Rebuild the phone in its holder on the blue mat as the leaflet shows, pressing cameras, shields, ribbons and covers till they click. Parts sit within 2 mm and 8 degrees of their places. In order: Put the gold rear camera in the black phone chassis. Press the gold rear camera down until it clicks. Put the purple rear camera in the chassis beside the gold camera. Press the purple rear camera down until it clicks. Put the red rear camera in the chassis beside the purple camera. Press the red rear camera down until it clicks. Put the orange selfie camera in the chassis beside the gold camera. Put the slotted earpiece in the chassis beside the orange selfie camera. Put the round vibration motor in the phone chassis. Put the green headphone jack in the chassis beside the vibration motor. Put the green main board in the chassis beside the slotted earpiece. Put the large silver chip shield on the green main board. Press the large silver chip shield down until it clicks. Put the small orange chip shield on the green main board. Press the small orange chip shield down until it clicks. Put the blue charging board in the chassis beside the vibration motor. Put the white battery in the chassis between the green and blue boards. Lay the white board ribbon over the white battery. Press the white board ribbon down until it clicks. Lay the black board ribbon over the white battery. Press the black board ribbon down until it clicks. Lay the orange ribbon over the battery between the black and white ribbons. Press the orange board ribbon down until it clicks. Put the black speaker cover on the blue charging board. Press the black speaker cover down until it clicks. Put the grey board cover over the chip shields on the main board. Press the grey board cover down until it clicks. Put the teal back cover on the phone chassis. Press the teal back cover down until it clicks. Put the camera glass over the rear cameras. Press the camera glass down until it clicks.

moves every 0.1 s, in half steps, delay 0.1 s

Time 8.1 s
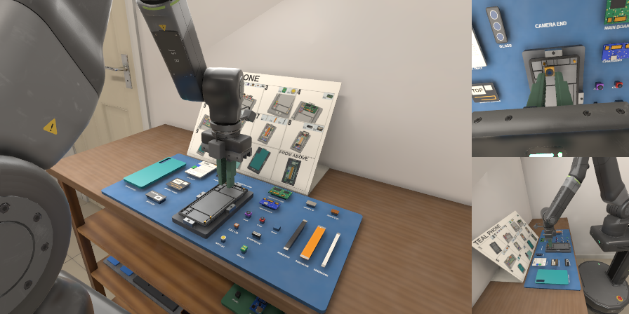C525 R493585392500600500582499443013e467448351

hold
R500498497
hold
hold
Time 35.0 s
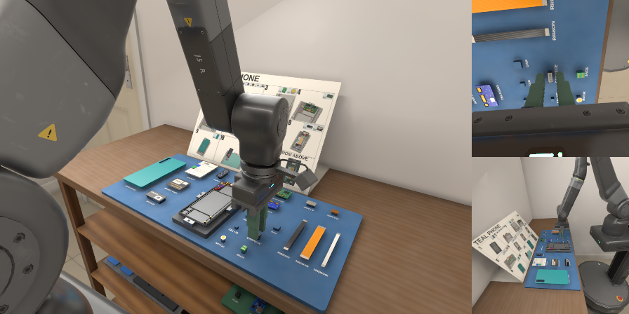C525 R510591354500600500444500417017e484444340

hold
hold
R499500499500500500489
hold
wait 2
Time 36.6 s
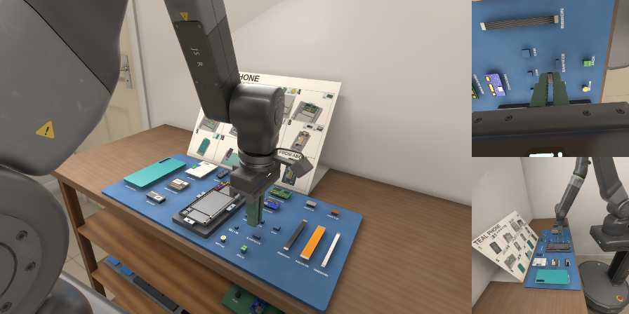C525 R509587360500600500444500417007e481442339

R479488583
R479492583
R481496583
R481500581
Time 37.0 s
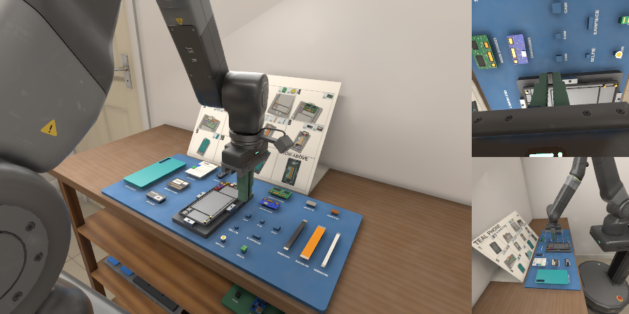C525 R504585379500600500444500417007e475444345

R484502564
R489502542
R494500520
hold
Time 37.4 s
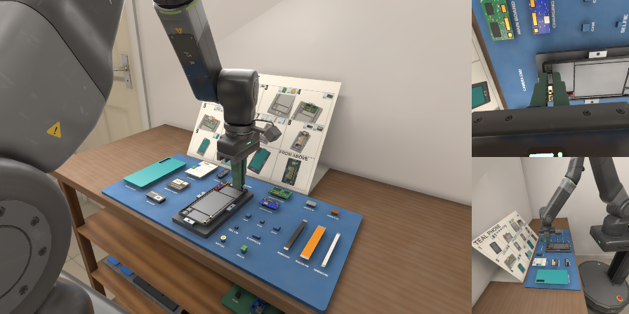C525 R502585392500600500444500417007e473449351

hold
R501504499
R501510499
R500510497
R499506499500500500505
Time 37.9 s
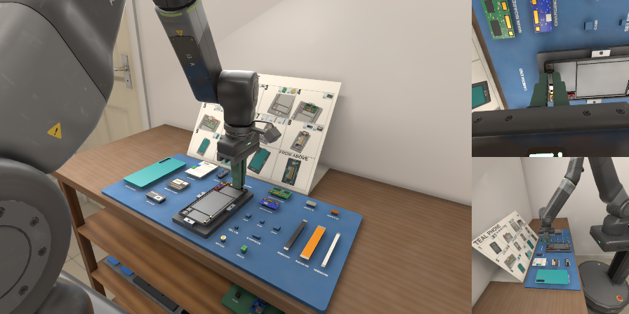C525 R502587392500600500444500417007e473450352

hold
hold
hold
hold
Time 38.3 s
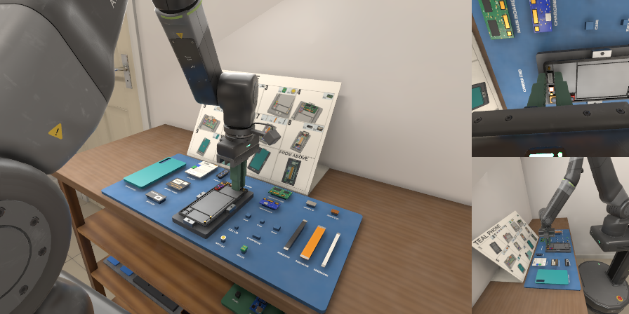C525 R502588392500600500444500417012e473450352

hold
R500488497
R500480494500500500507
R496484476
R493492453
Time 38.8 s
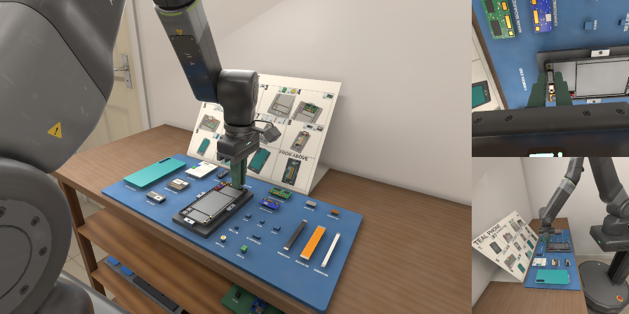C525 R502585392500600500444500417012e472449351

R487496431
R483500412
R485502405
R485506405
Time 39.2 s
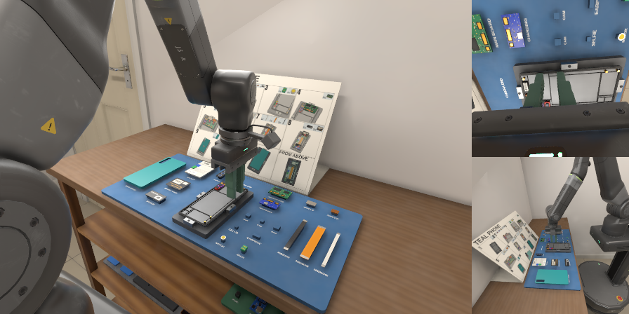C525 R499585378500600500444500417019e472444345

R482508405
R483510409
R487514428
R492516449
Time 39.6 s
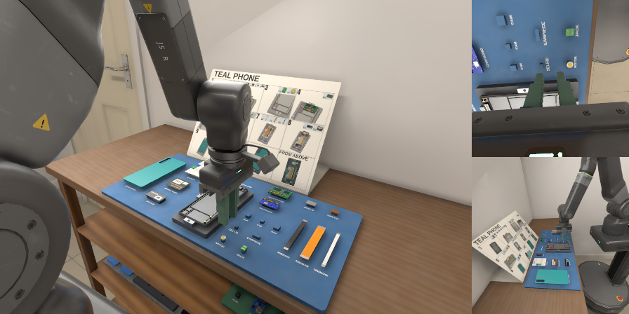C525 R496587357500600500444500417019e472440340

R496510473
hold
R499500499
hold
hold
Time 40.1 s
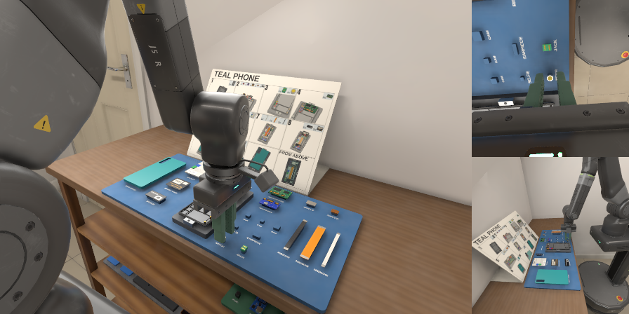C525 R494589350500600500444500417019e473441340

hold
R499504499
R500510500
R500510500
R500508500
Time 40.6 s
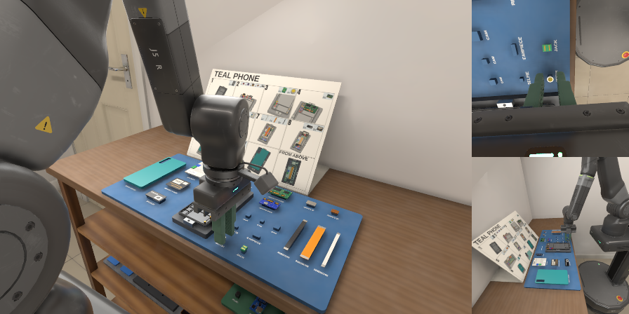C525 R494590351500600500444500417019e474442341

hold
hold
R500498497500502500488
hold
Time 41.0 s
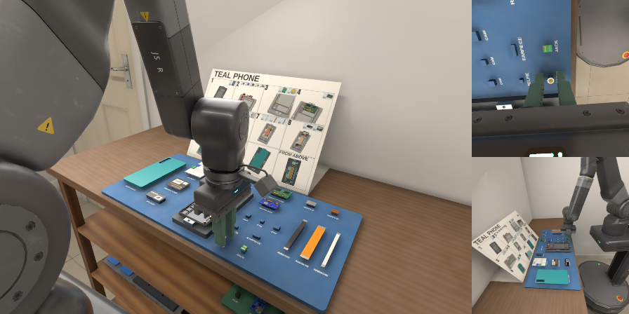C525 R494591351500600500444500417019e474443343

hold
R499500499
hold
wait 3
R499490499
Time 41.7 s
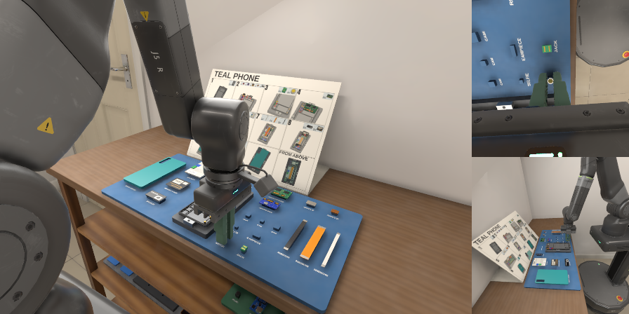C525 R494591351500600500443500418009e474443343

R497480500
R486472511
R472470525
R456480541
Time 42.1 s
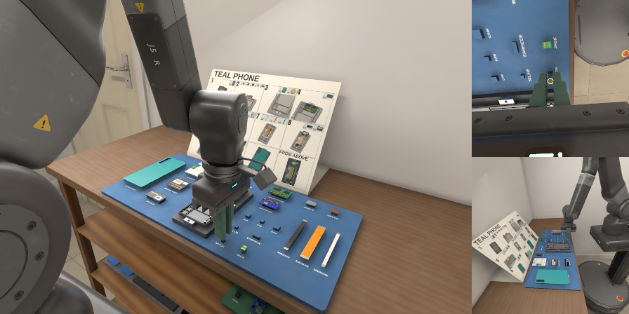C525 R493588352500600500443500418009e472440339

R448492552
R443498556
R443500554
R455500542
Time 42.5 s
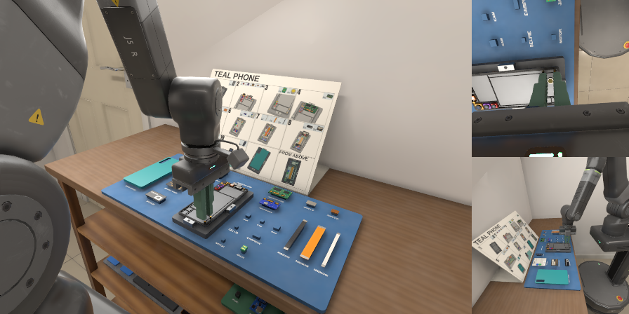C525 R482585363500600500443500418009e462439340

R470502530
R486500514
hold
hold
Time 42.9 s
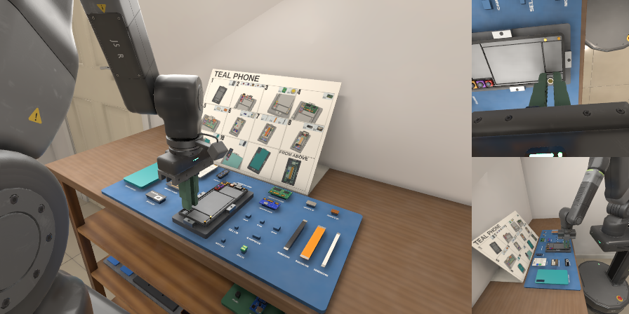C525 R475585370500600499443500418009e457440343

R500500497
hold
hold
R501506499
R501512499
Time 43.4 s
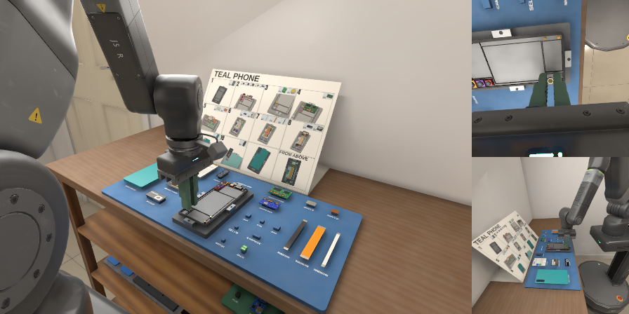C525 R475585370500600500443500418009e457440343

R500512497
R500506497500500500506
hold
hold
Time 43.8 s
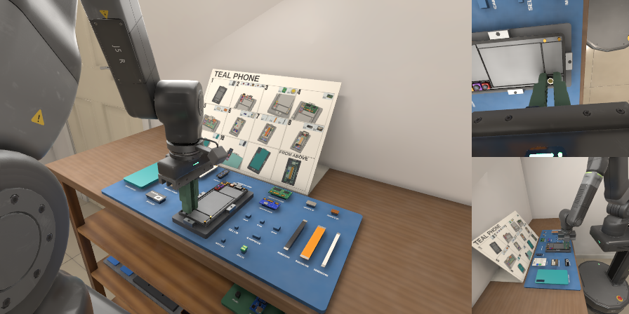C525 R475588370500600500443500418009e457442345

hold
hold
hold
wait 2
R499490499
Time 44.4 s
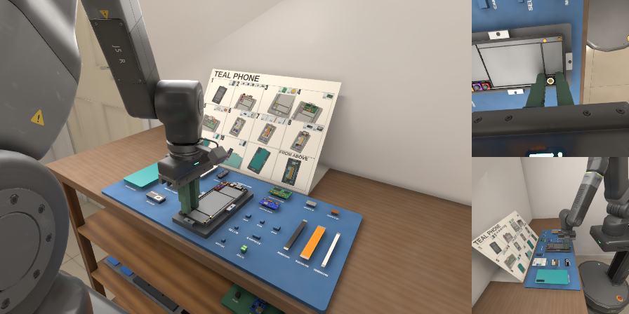C525 R475588370500600500443500418014e457442345

R501480496500496500503
R513482487500480500500
R524492476500460500500
R538498465500440500500
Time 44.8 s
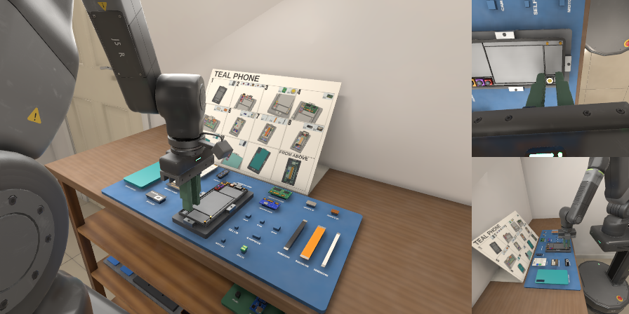C525 R477585368500600500452500412015e457440342

R547498456500426500500
R550500451500420500500
R550502451500418500500
R551504452500418500500
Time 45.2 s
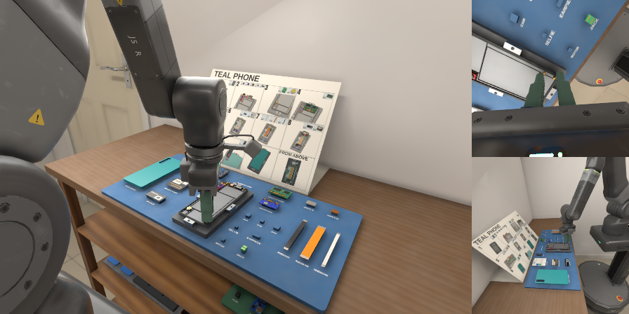C525 R487585358500600500506500400017e465438339

R551504452500418500500
R550510451500416500500
R547516453501420499500
R538516465500436497500
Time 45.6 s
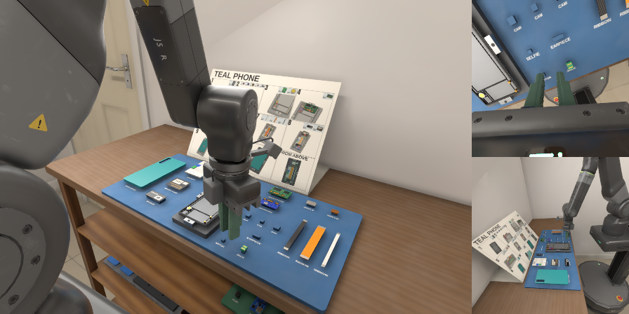C525 R498587348499600500564501423017e475439337

R526510475499456499500
R513504484499478499500
hold
R499500499500500500500
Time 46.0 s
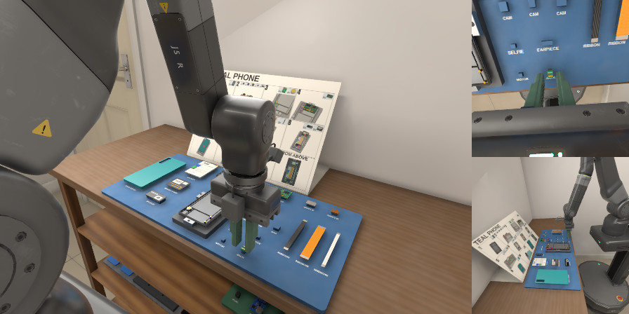C525 R503589344500600500582500443017e481441337

hold
R500498500500500500500
hold
R499504499
R499510499
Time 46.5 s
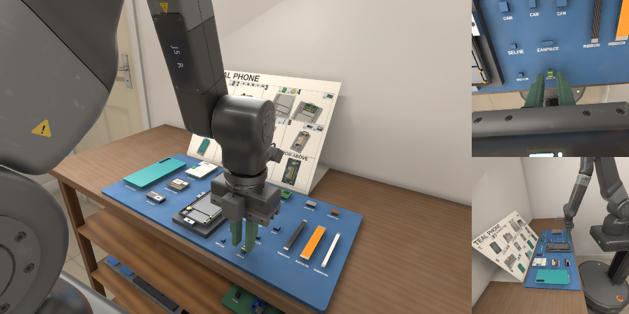C525 R503589344500600500582500443017e481441337

R500510500
R500506500
hold
R499500499500498500500
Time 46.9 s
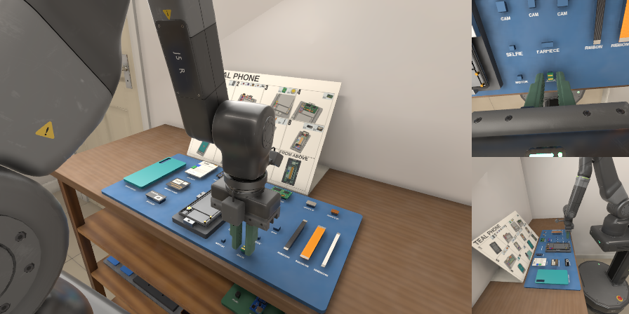C525 R503591344500600500582500443017e482442339

R499500499500498500489
hold
hold
hold
hold
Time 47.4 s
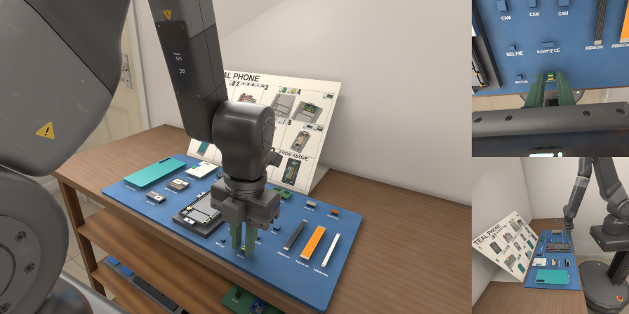C525 R503591344500600500583500444017e482442339

hold
hold
R500500497500500500497
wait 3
R500488500
R496480501
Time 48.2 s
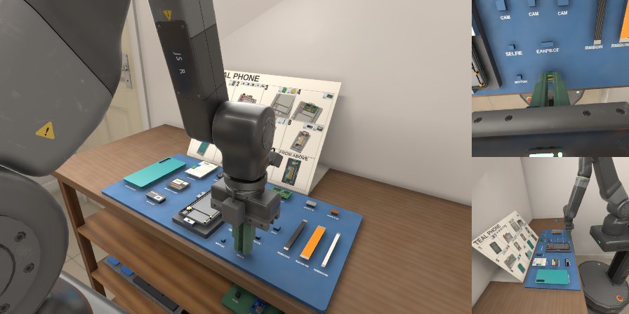C525 R503591344500600500583500444008e482442339

R482480510
R465484524
R448484538
R435484548
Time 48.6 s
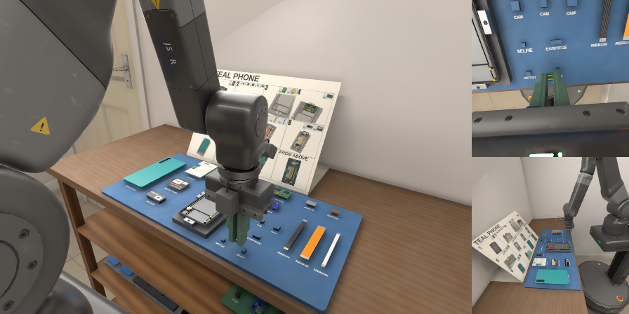C525 R500587347500600500583500444008e477439337

R429488551
R429492551
R429496551
R432500548
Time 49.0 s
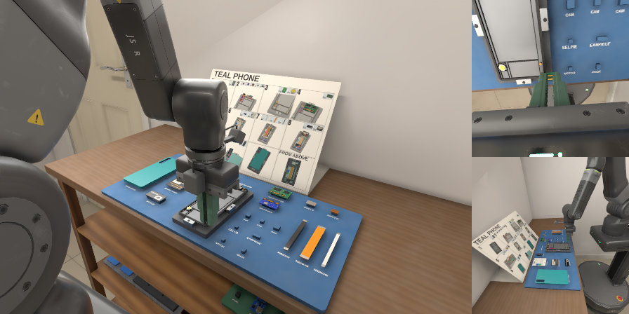C525 R485585358500600499583499444008e464438339

R446504537501502501500
R463504525
R482500513
hold
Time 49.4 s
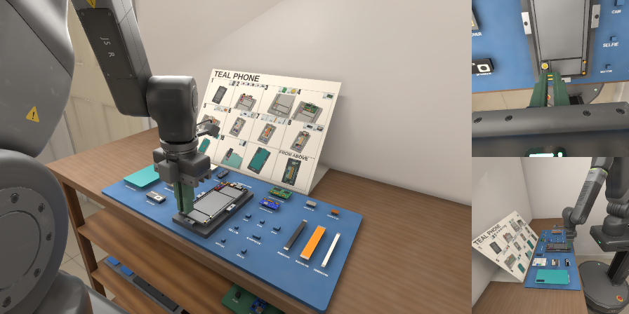C525 R473585366500600500582500443008e455439342

hold
R501500499
hold
hold
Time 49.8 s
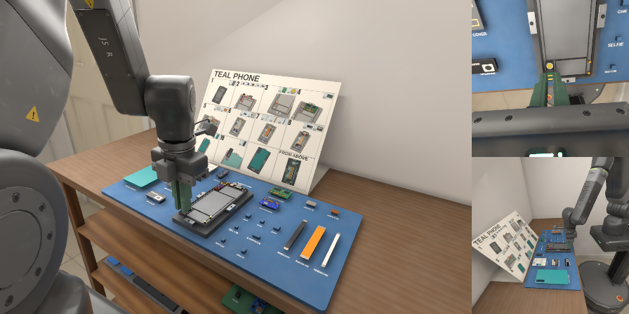C525 R472585367500600500582500443008e455439342

R501506499
R501510499
R501510499
R500506497500500500506
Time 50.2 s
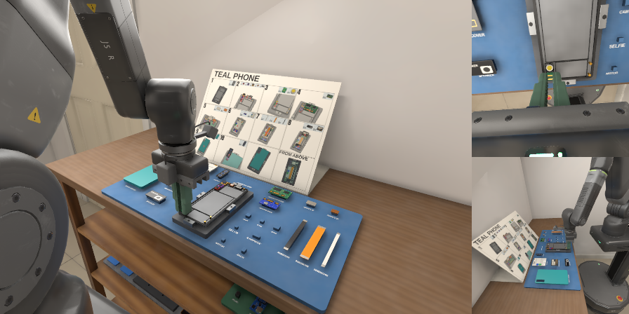C525 R472587367500600500582500443008e455440343

hold
hold
hold
hold
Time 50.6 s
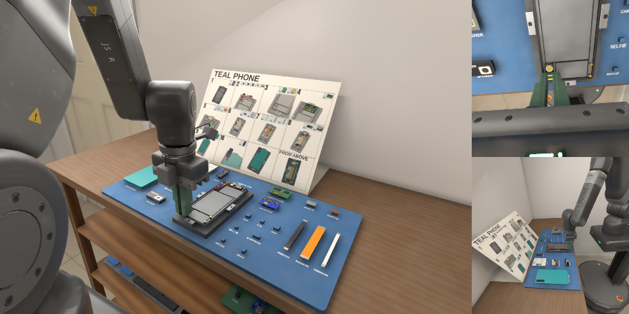C525 R472588367500600500582500443014e455441344

hold
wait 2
R499490499
R503480500500502500528
R521484507500516500500
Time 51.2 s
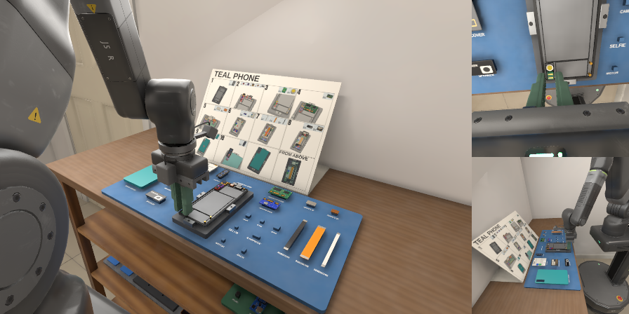C525 R472586367500600500582500443014e455440343

R542492517500532500500
R562498526500548500500
R576498534500562500500
R583498536500568500500
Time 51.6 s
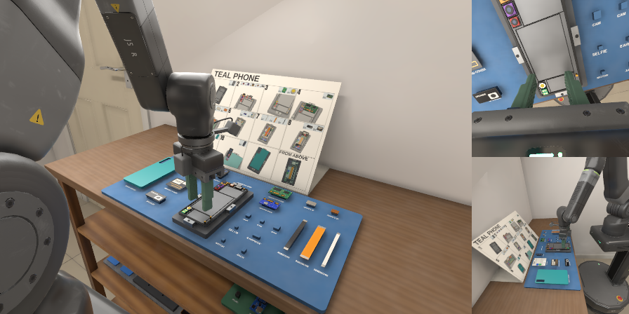C525 R483585372500600500563500422042e460440342

R585500537501568499500
R585502537500568497500
R583502536499568499500
R583502536500568500500
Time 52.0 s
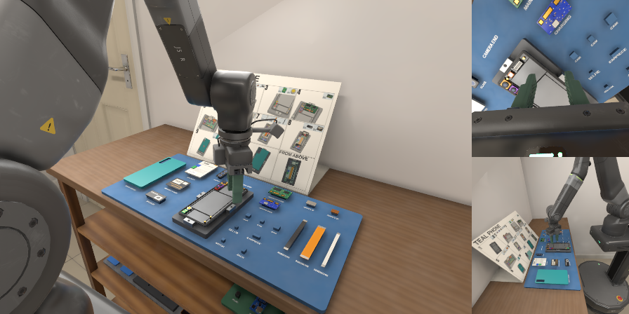C525 R502585380500600500515500401042e472444346

R583504536501568499500
R583510536501568499500
R581516536501564499500
R564514527501552499500
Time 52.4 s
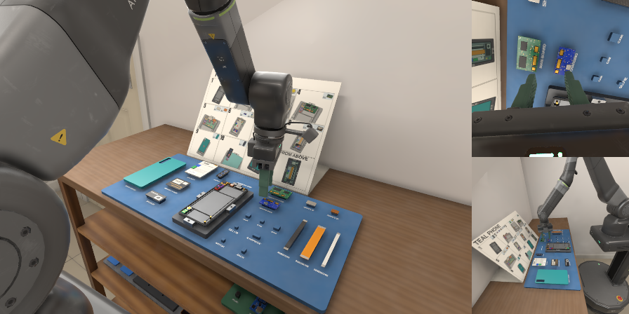C525 R520587388500600500463500407042e483451349

R542510517500536500500
R520504509500518500500
R506500503
hold
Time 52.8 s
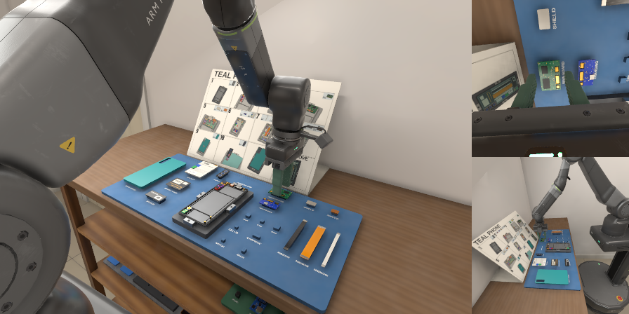C525 R528589392499600500443499418042e489456352

hold
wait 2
R497498500
hold
hold
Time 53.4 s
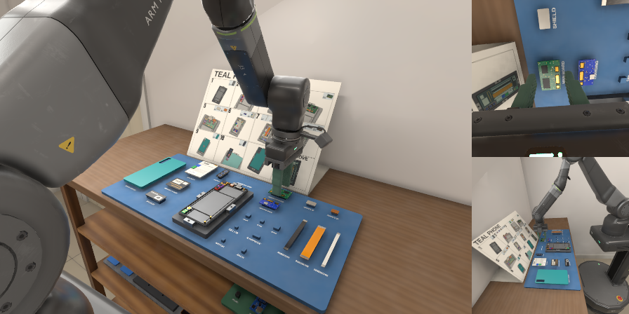C525 R528589392500600500443500418042e489456352

hold
R497506500
R497512500
R497512500
R499506499
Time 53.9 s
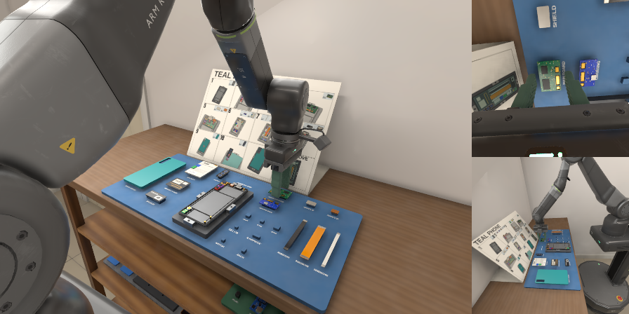C525 R528591392500600500443500418042e489457353

R499502499
hold
R499498499500500500486
hold
hold
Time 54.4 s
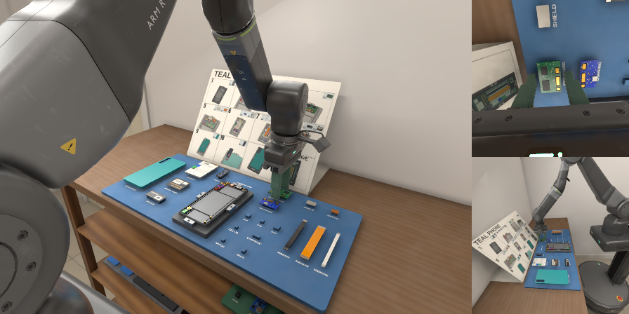C525 R528592392500600500443500418042e489458353

hold
hold
hold
R500500500501500499495
hold
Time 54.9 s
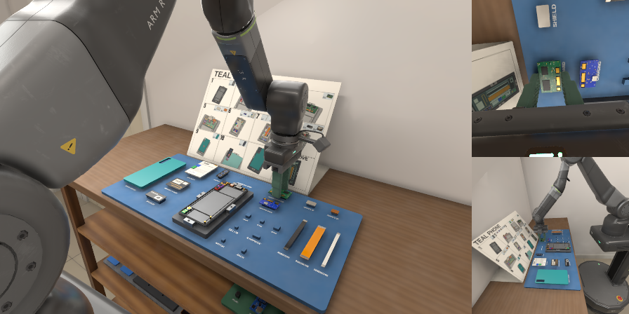C525 R528591392500600500443500418032e489458353

hold
R499488499
R494478497
R477470494
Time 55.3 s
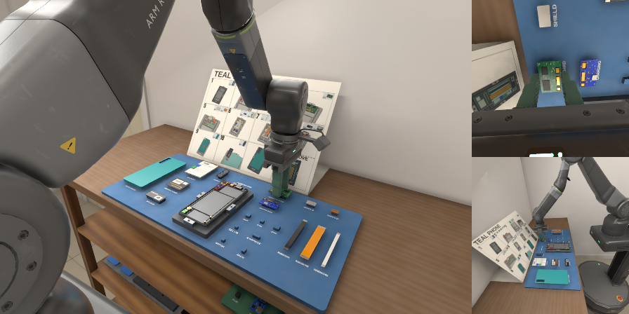C525 R528590393500600500443500418032e489457353

R455470491501500499500
R432478488503500497500
R415490486506500497500
R408498484506500497500
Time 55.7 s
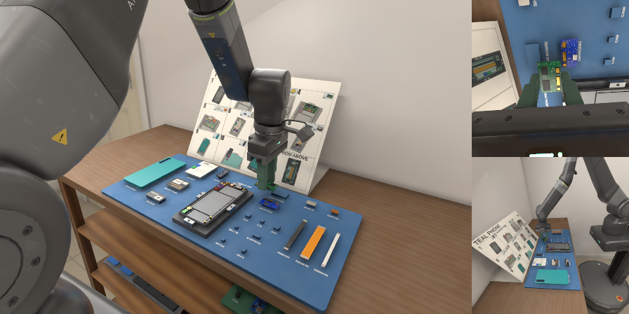C525 R516585391502600502443503418032e482451350

R410498486506500497500
R429500488
R452502491501500499500
R475502494
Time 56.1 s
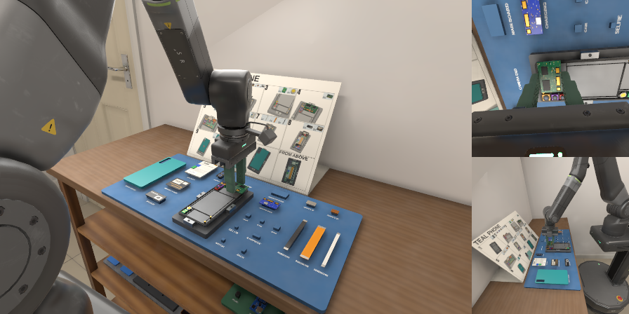C525 R499585388504600505443507418032e471446348

R492498497
hold
hold
hold
hold
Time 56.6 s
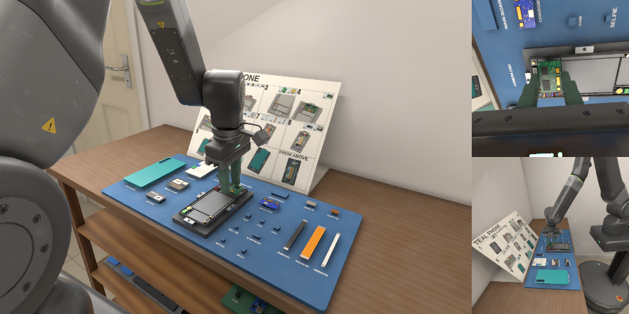C525 R497585388504600505443507418032e469446348

R500506500
R500510500
R499510499
R500506497500500500510
R500502497500500500505
